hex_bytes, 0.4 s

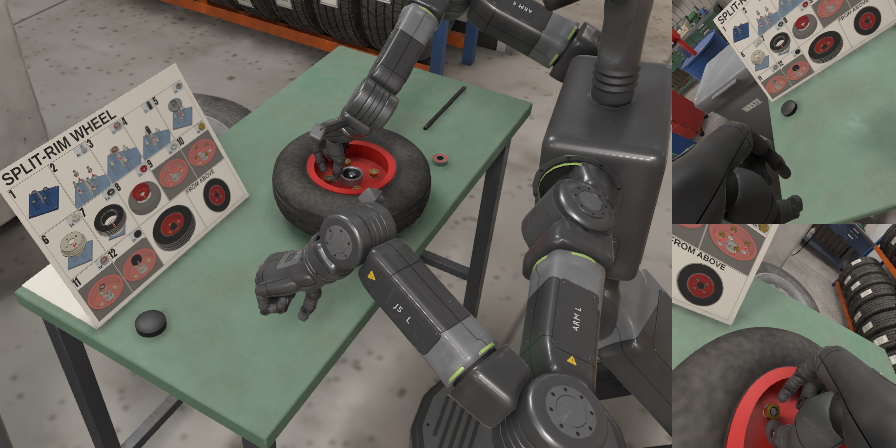R -15 845 1113, 1 100 0, -61 0 79, 11, tips 15 29 124, 15 65 125, 7 43 74, -10 41 66, -21 39 60. L -65 775 693, 0 100 0, 92 0 -38, 10, tips 15 -29 125, 16 -65 126, 6 -43 74, -10 -40 66, -22 -39 59. Base. Camera 940, 0 66 75, 100 0 0

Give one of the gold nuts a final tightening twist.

7F38128267F08147E2E4D800800800800800800800800800800800800800800800807803801800800800E63800800800800800800800800800800800800800800800800800800
